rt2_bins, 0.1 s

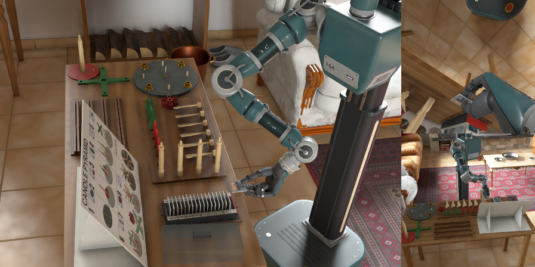R 401 -19 3, 90 -41 -15, -11 11 -99, 13, tips 15 33 124, 24 60 126, 6 60 126, -10 40 66, -22 39 59. Base. Camera 1256 806 1155, -49 -61 -63, -80 59 5

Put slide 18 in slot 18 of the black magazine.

0 128 128 128 128 128 128 249 128 128 128 128 128 128 128 127 127 128 128 128 128 128 128 128 128 128
